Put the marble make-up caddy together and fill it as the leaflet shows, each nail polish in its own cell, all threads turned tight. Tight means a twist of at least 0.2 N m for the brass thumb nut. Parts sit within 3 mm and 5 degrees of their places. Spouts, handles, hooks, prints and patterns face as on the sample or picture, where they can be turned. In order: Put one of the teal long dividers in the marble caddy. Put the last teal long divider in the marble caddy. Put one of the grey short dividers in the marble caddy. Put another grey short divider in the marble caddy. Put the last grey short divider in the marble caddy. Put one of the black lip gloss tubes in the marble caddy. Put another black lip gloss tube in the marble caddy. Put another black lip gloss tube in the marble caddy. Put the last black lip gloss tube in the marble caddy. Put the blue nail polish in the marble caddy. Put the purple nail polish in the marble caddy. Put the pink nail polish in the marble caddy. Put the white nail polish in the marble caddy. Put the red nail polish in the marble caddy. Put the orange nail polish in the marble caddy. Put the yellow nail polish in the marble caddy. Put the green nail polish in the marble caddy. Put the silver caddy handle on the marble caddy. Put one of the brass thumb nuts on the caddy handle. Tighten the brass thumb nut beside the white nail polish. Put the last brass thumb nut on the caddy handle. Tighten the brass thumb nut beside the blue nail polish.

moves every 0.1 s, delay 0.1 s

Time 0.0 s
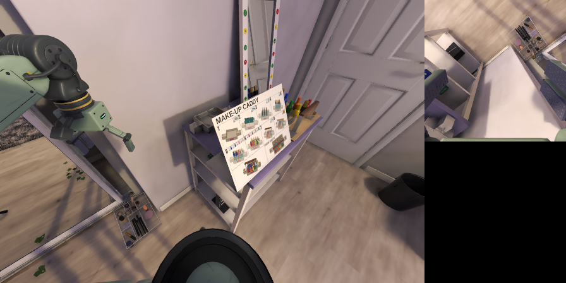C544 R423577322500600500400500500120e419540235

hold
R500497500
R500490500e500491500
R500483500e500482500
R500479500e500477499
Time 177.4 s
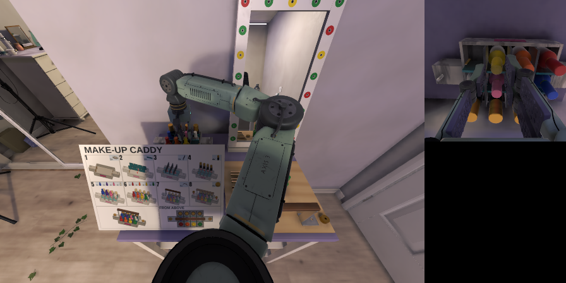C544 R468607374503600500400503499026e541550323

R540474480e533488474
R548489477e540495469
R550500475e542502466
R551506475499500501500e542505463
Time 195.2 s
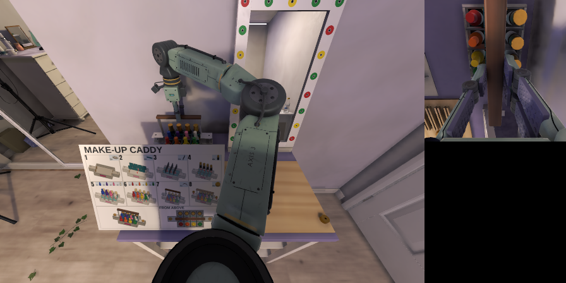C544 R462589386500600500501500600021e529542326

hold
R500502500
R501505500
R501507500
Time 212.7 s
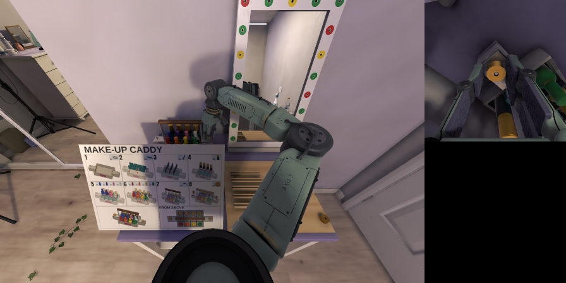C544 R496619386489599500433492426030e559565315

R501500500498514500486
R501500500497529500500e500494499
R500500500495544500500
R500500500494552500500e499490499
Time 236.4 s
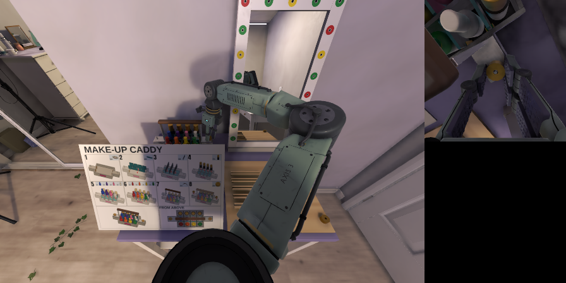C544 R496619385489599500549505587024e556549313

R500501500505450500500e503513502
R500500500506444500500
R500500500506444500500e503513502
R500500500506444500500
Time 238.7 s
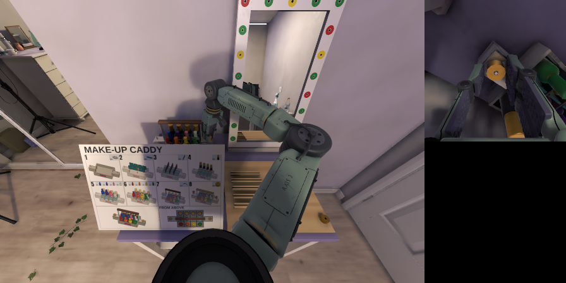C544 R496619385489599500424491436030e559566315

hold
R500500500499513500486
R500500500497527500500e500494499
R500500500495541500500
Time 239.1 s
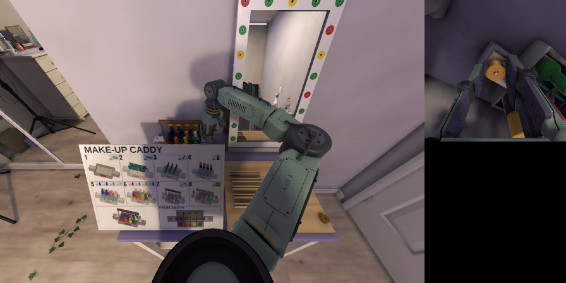C544 R496620385489599500417491445029e559566315

R500499500494550500500e499490499
R500500501494556500500
R500500500494555500500e499488498
R500500500494556500500
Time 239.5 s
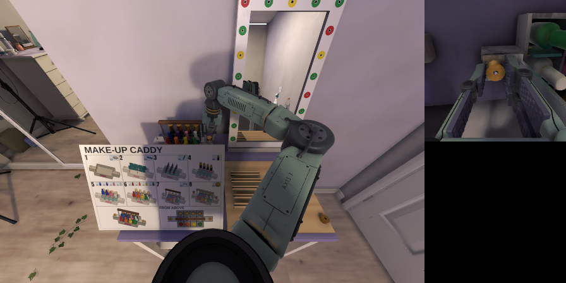C544 R496620385489599500401489513024e559563315

R500500500494555500490e499487497
R500499500494556500500
R500499500494556500500
R500499500494555500500e498489498
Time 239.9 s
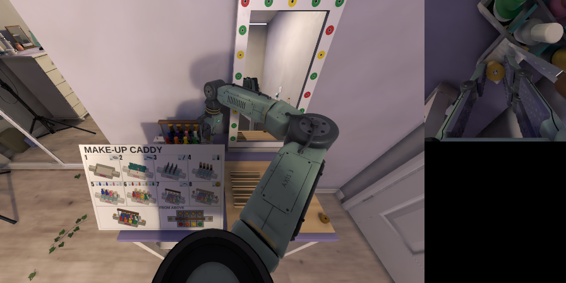C544 R496620385489599500439494579023e558558314

R500500500494555500500
R500500500494556500500e496485498
R500500500494554500500
R500499500494547500500
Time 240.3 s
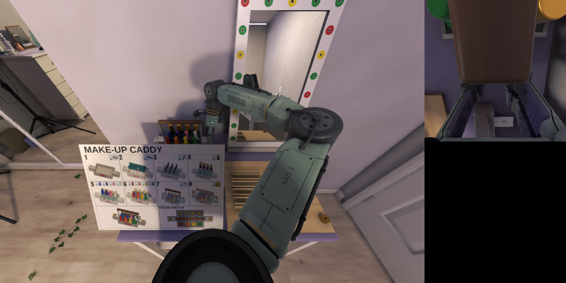C544 R496620385489599501512501599023e558553313

R500499500495537500500e495490500
R500499500496521500500
R500499500498509501500
hold
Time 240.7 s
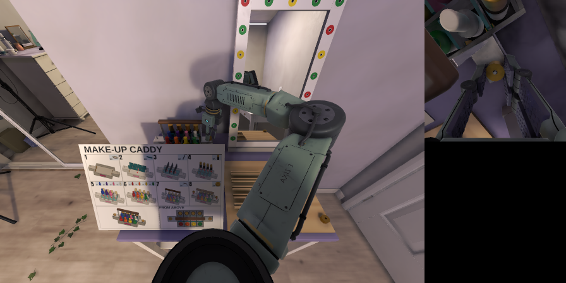C544 R496619385490599500553505585023e556548313

hold
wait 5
R500498500501487500510
R500498500502473500506
R501500500503459501500e503510502
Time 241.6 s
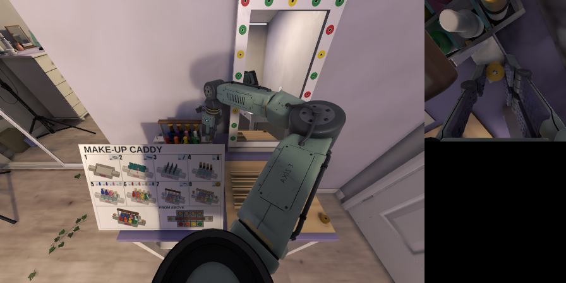C544 R496619385489599501549505587025e556549313

R501501500505451501500
R500500500506446500500
R500500500506445500500e503513502
R499501500506444500500
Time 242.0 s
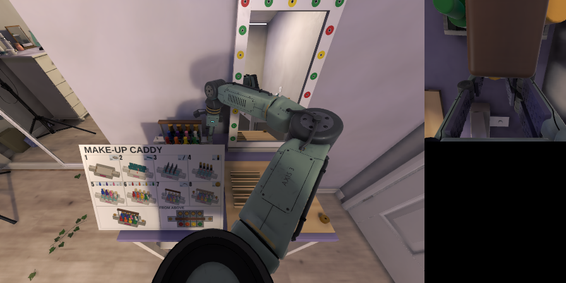C544 R496619385489599500487498599029e558554313

R500501500506444500500e501509502
R500500500506444500500
R500500500506445500500
R500500500506445500500e502511501
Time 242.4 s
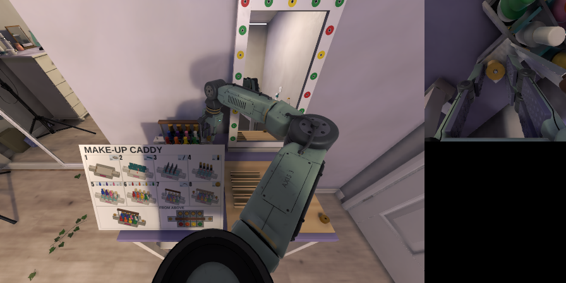C544 R496619385489599499420491560029e559559314

R500500500507445500500
R500500500507444500500e501507501
R500501500506446500500
R500500500505453500500
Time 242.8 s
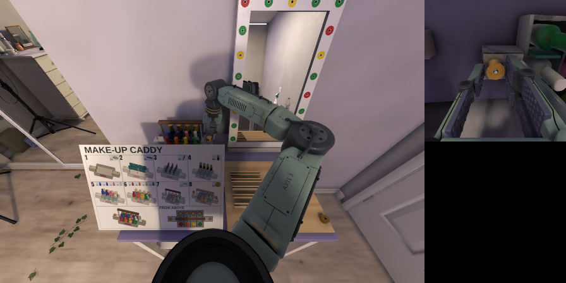C544 R496620385489599500401489487029e559563315

R499500500504464500500e500506501
R500500500503478500500
R500500500
R500500500500499500500
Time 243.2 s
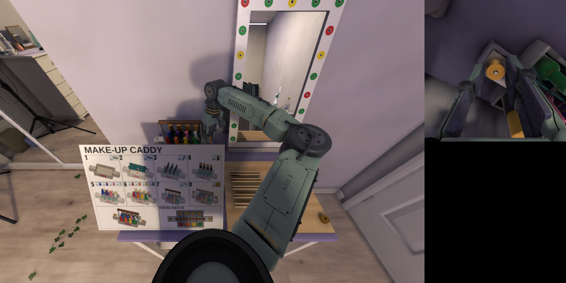C544 R496620385489599500422491439029e560566315

hold
R500500500499502500487
R500500500499511500500
R500500500498523500500e500494499
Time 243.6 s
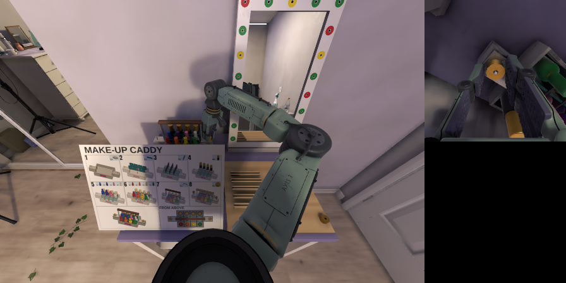C544 R496620385489599500422491438029e559566315

R500500500496535500500
R500500499495543500500
R500500500494546500500e499492499
R500500500494548500500
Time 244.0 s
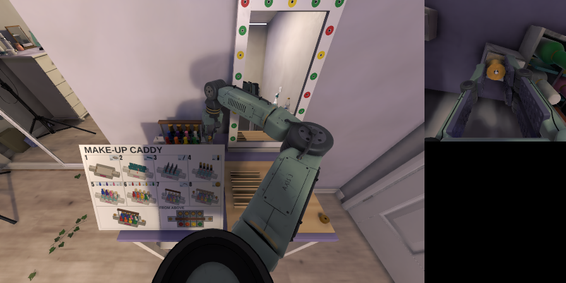C544 R496620385489599500403489478024e559564315

R500499500494548500500e499490498
R500499500495547500500
R499499500496541501500
R499499500497534501500e500493498
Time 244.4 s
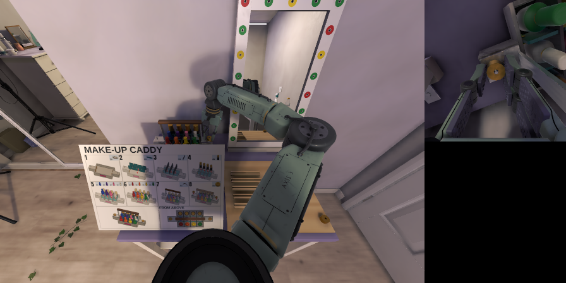C544 R496619385489599499410491543024e559560315

R500499500497528500500
R500499501497525500500
R500499501498524500500
R500499501498524500500e499493499
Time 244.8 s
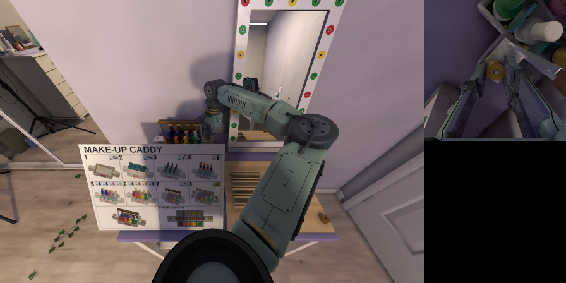C544 R496619385489599499436494577023e558558314

R500499501498525500500
R500499501498525500500
R500500501498525501500
R501500501498525501500e500494498
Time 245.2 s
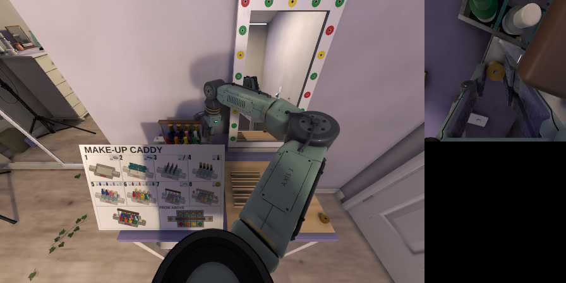C544 R496619385489599499466497594024e558556314

R501500501498525500500
R502500501497525499500
R502500501497525499500
R502500500497526500500e498492499
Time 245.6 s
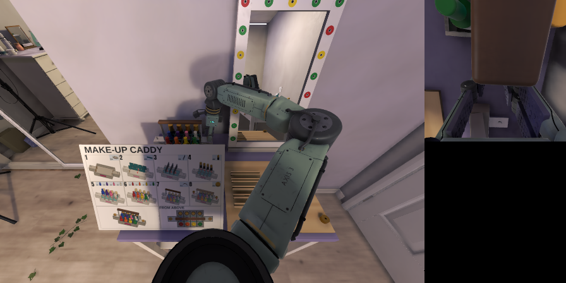C544 R496619385489599500499500600023e558554314

R501500500497526500490
R500500501498526500500
R500500501497525500500
R500500501498524500500
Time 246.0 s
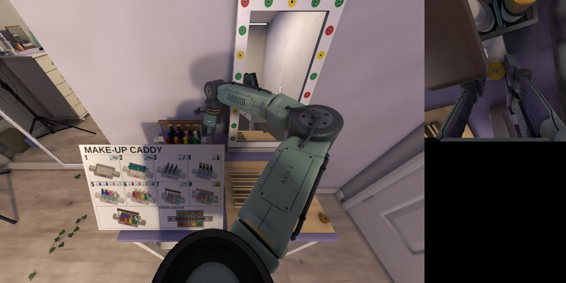C544 R496620385489599500534504594024e557551313

R501500501498516500500
R501500501
hold
hold
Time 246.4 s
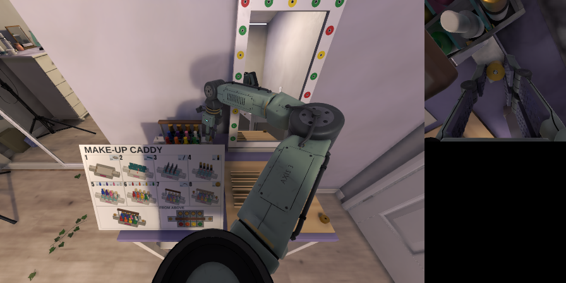C544 R496619385489599500554506584023e557550313

R501500501500500500510
hold
hold
hold
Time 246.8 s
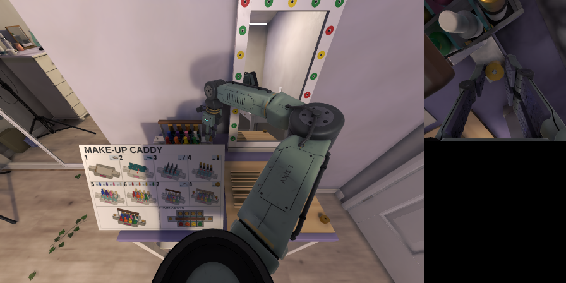C544 R496619386489599500554506584030e557550313

hold
Re504512501
Re507525503
Re507530504
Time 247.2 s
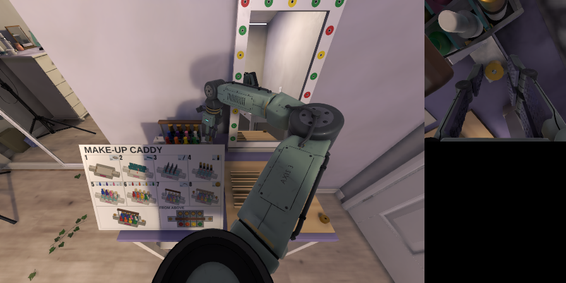C544 R496619386489599500554506584033e557552313

Re505529504
R500496500e502518503
R500489499
R502478495500498500500
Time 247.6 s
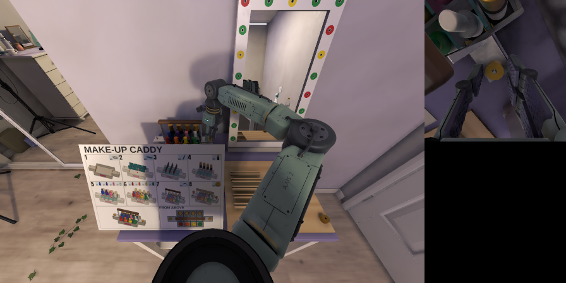C544 R496619385489599500554506584033e559562315

R506468490500495500500
R516472479500490499500
R524485468500485499500
R529497461500481499500e530499467
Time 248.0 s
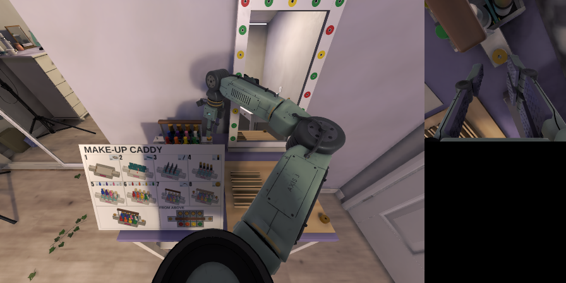C544 R499608381489599499548506588033e562558311

R531503459500480499500
R532505459500480499500
R532506461500480499500
R533505462500480499500
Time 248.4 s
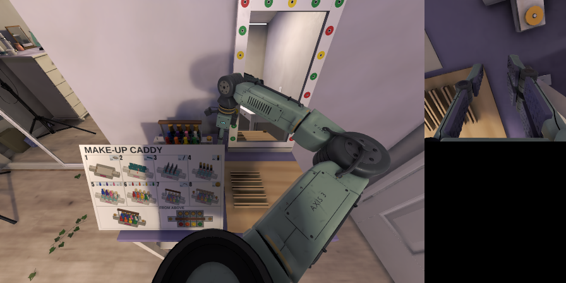C544 R512608365491600498523504597033e574560297

R534505462500480499500e522506459
R536505463500480499500e520507458
R537505464500480499500
R537505466500480499500
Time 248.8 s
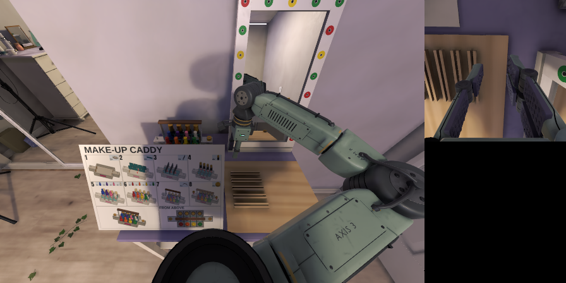C544 R525610350493600497495503600033e584563281

R538505467500480499500
R540505468500480499500e511521458
R540505469500481499500
R540505469500481499500
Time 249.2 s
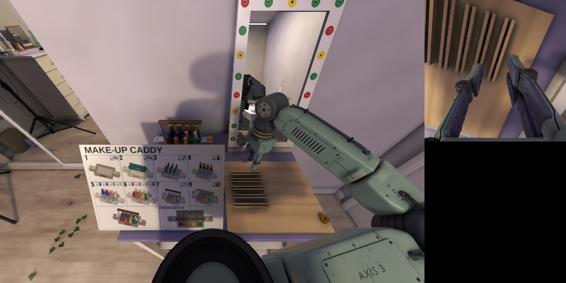C544 R541612337495600497467502595033e590570263

R541505469501480499500
R540505469501480499500
R541505469501480499500
R541504469500480499500e496510458
